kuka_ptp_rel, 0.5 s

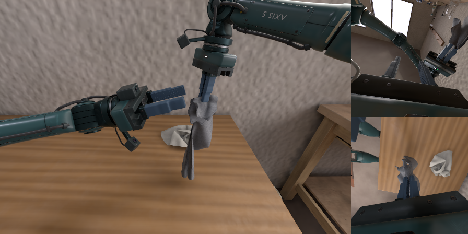R joints 118 19 -100 65 -58 97 -67, 519 -80 1138, -5 14 -99, 90 43 1, 5. L joints 91 50 -92 114 32 33 62, 401 -7 1190, -5 -96 27, 100 -5 0, 49. Torso joints 364. Base. Head 0 31. Camera 119 0 1315, 85 0 -52, 0 -100 0

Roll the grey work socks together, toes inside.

R: PTP_REL {A1 -0.01, A2 -0.03, A3 -0.01, A4 -0.06, A5 0.00, A6 0.01, A7 -0.03}
R: GRIP(0.0)
L: PTP_REL {A1 -1.67, A2 0.68, A3 1.75, A4 1.17, A5 22.96, A6 -11.43, A7 37.14}
